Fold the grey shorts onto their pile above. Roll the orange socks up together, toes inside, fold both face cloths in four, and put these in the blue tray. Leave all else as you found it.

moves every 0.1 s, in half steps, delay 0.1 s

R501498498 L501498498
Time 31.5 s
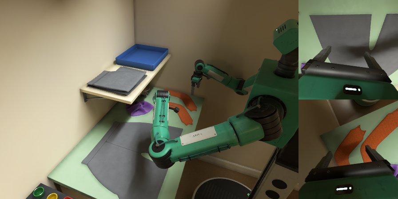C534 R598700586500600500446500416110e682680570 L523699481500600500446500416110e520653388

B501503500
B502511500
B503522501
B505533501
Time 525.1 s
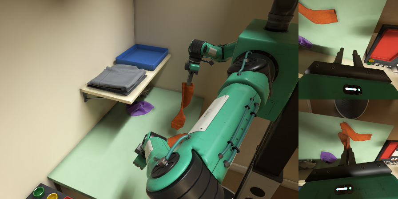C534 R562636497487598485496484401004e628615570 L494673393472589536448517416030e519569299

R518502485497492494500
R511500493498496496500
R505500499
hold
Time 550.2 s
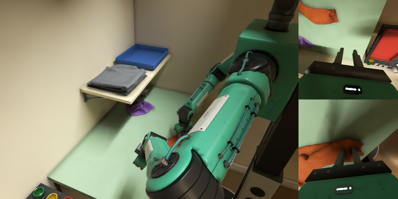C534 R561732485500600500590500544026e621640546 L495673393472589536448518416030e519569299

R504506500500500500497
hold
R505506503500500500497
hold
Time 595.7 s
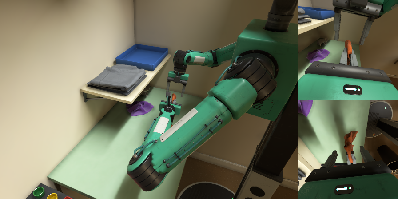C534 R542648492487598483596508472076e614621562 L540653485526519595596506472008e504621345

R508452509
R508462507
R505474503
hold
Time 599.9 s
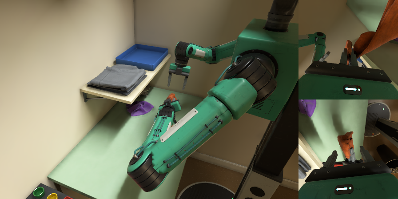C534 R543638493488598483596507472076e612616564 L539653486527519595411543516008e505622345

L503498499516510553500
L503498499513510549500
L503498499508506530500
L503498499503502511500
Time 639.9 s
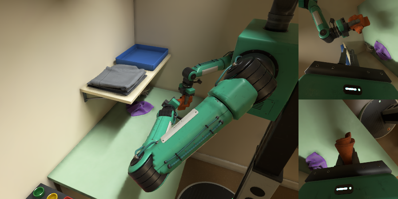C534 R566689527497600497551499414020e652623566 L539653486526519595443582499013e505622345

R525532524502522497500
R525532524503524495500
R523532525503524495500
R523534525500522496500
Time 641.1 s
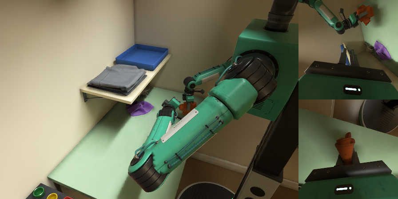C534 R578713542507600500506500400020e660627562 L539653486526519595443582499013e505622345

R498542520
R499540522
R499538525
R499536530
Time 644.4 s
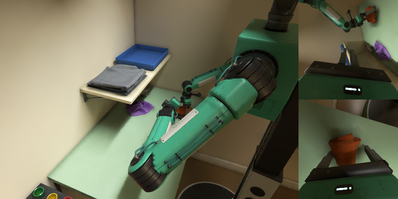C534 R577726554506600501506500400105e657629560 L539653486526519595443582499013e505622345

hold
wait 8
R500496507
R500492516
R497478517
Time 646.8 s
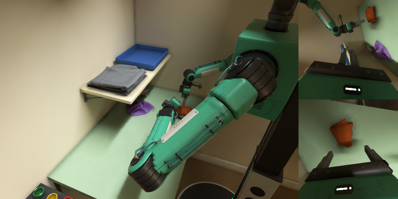C534 R568703553490599501492500400105e663622565 L540653486526519595443582499013e505622345

R486486485500504507500
R493492492
hold
hold
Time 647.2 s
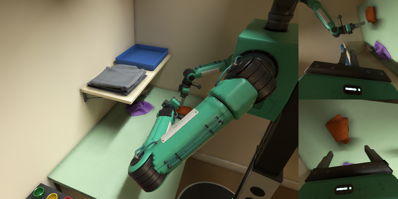C534 R565701550486599501489500401105e663623564 L539653486526519595443582499013e505622345

hold
R486494492501502505496
R470490485502504513500
R449488476502506520496e483516490
R436484470505508524500
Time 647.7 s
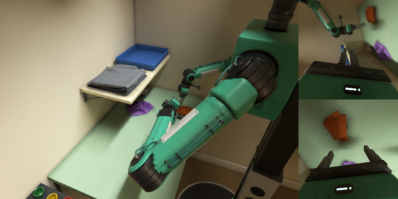C534 R562700549481598502487500401101e662625563 L540653486526519595443582499013e505622345

R428482465506508526496
R431482467503508527500
R448486475501506522496
R466490483503504515500
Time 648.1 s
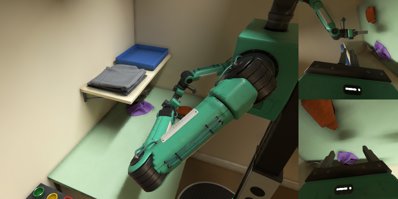C534 R547697543464593506482500402093e657630559 L539653486526519595443582499013e505622345

R483494490502502508496
hold
R502498501500500500496
R502498501
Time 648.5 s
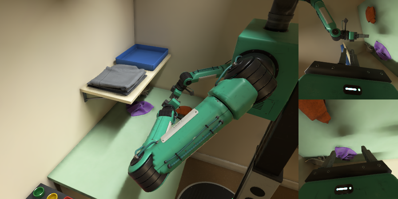C534 R542696540458590508480499402085e655633557 L540653486526519595443582499013e505622345

R503498499500500500496
hold
R501498498500500500496
hold
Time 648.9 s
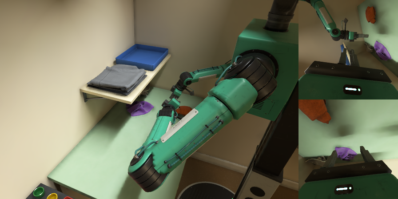C534 R542696541458590508480499402077e656633557 L539653486526519595443582499013e505622345

R501498498500500500496
L503496499501500498500
R503498499502500501496 L503490502501498491500
L501482505502496480500
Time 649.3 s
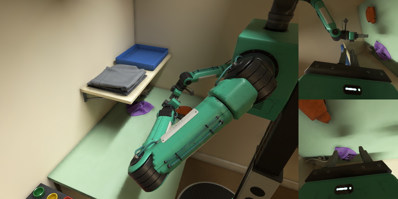C534 R542695540458591508480499402069e655633557 L540653486527519595444583499013e505622345

R501498498500500500496 L500474507503494471500
R501498498 L499466509503492463500
R501498498500500500496 L497456512504492454500
L496448514505492443500
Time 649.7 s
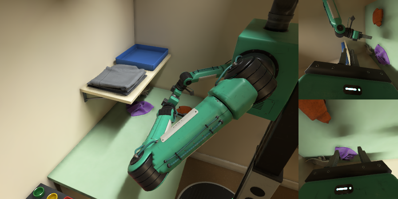C534 R542695541458590508480499402061e655633557 L539648487526512596461592499013e505622346

R503498499500500500496 L491442516504490433500e493500512
L486438517504490424500
L481434517506490418500
L472432516508490410500
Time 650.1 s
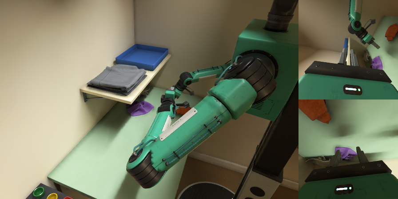C534 R542696541458590508480499402053e656633557 L537637491522498598509600500013e503622348

L466432515509490404500e495500516
L460432514511490398500e492498518
R501498498500500500497 L454438512512492391500e491498520
L446446510515492386500e493502519
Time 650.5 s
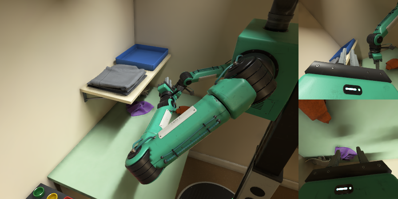C534 R542695541458590508480500402053e656633557 L530622495507481598571570508013e502622352

L440452507517492383500e493500519
L437462505520492382500e492500521
L436472503521492380500e492498521
L438486499524490378500e492498521
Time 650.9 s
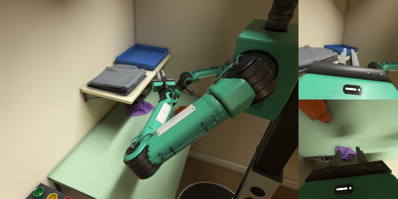C534 R542695541458590508480499402050e656633557 L517612497482475595598490516013e500621356

L442498497526488379500e492498521
L447512495526486379500e492498521
L454522492527484382500e492498521
L462532490526480386500e491496523
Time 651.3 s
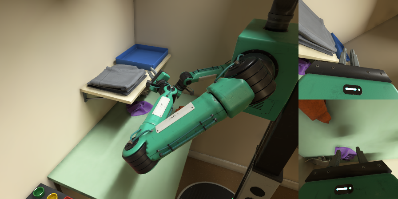C534 R542695541458590508480499402050e656633557 L504612497456487589551415512013e499621360

L473540487524476389500e491496523
R501498498 L484544484524472394500e493496524
L495548481521468399500e494496522
L506548478517466406500e492494521
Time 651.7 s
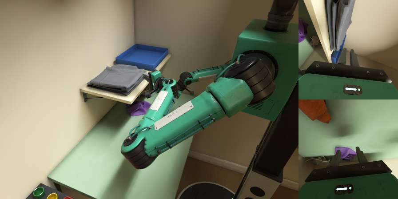C534 R542695541458590508480499402050e656633557 L497620495441514580471404496013e497620364

L514548476515466414500e492494521
L521546475512464419500e492494521
L527542474508464426500e493494519
L530538471506464434500e494494518
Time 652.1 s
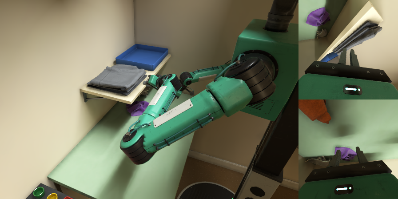C534 R542696541458590508480499402050e656633557 L499631490442544568423442472013e496619368

L533534471502464444500e495496516
L533528471499468449500e495494516
L532522472498470455500e495494513
L528518475496474463500e496496511
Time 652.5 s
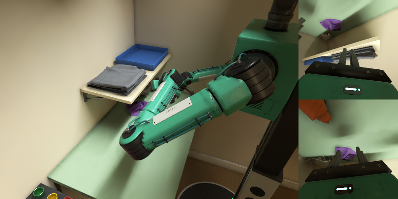C534 R542695541458590508480499402050e656633557 L506638484451567555416480450013e495619371

L525514477496478470500e497496510
L523510481497480477500e496498507
L519506483497484482500e498498508
L514504487496490486500e497498505
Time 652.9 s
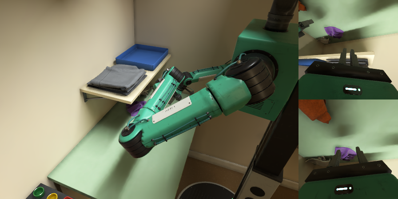C534 R542696541458590508480499402050e656633557 L511642480459579546424497436013e495618373

L509502492e499498502
L505500496499498497500
L502498497
hold
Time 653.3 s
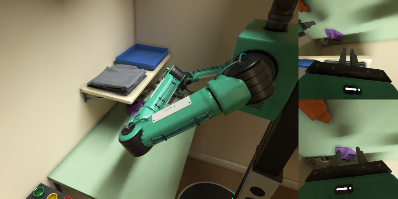C534 R542695541458590508480499402050e656633557 L513643478462582543427501432013e494618373

hold
hold
L501502498
Re495504504 L501506498e500506500
R501496498 L502510497e499510502
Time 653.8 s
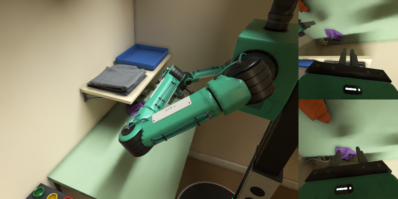C534 R542695541458590508480499402050e656633557 L513643478462582542427501432013e495618373

Re497512505 L502512497e499514502
Re497514505 L501516498e499518502
Re496518507 L501522498e500524500
Re496520507 L501526498e500528500
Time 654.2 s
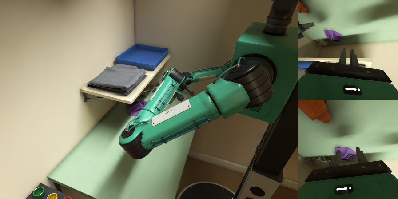C534 R542695541458590508480500402050e656635558 L513647478462582542427501432013e494621373

Re496524507 L501530498e500532500
Re497526510 L502532497e499534502
Re496528511 L502536497e499538502
Re494530510 L501538498e499540502
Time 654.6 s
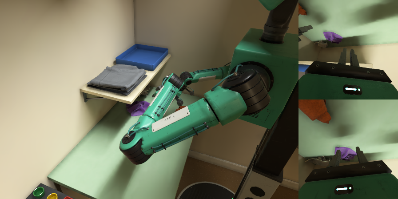C534 R542695541458590508480499402050e656640560 L513654478462582542427501432013e494628373

Re494530510 L501540498e499542502
Re494532510 L501540498e500542500
Re492532509 L502542497e500542500
Re492532509 L502544497e500544500
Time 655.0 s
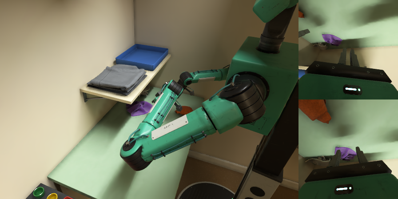C534 R542695541458590508480499402050e655646562 L513663478462582542427501432013e494637373

Re491532511 L501544498e500544500
R502498497e491532511 L501544498e500544500
Re490532510 L501542498e500544500
Re490532510 L501542498e500544500
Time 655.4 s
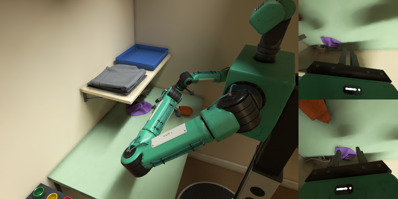C534 R542695541458590508480500402050e654653565 L513673478462582542427501432013e494646373

Re490532510 L501540498e499542502
Re488532509 L503538499e499542502
Re489532507 L504534498e499538502
Re489528507 L502532497e499534502
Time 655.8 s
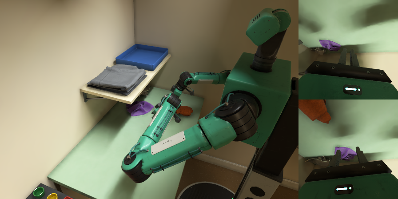C534 R542695541458590508480499402050e652659567 L513682478462582542427501432013e494655373

Re490524506 L501528498e500530500
R501500498e491520504 L501524498e500526500
Re493516505 L501520498e500522500
Re494514503 L501518498e500518500
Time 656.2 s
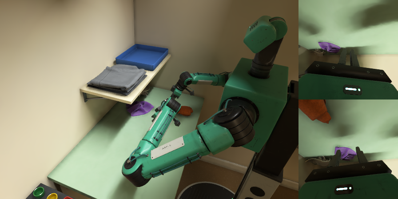C534 R542695541458590508480499402050e651665568 L513687478462582542427501432013e494662373

L501514498e500514500
L502508497e500508500
hold
L501500498
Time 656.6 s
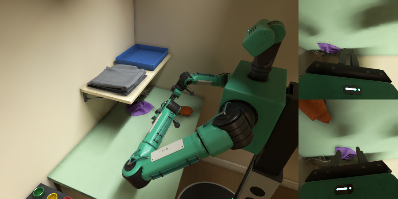C534 R542695541458590508480499402050e650667569 L513690478462582542427501432013e494665373

hold
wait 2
L498506508502500501540
L493516519501498503540
L488528532501498503540
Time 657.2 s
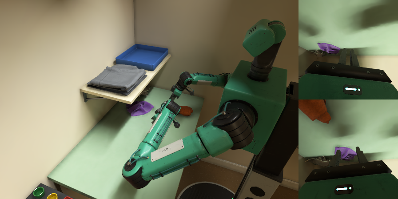C534 R542695541458590508480499402050e650667569 L513691479462582543427501432014e495665374

L482534543502498504524
L479534548
L480534546503498502500
L480534546502498504500
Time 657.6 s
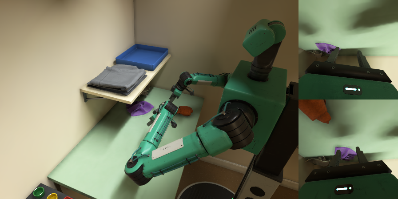C534 R542695541458590508480499402050e650667569 L509698488459581543428500431060e496668379

L479532548502498504500e507508536
L477530549504496505500e507506536
L477530549
L477530549503498502500
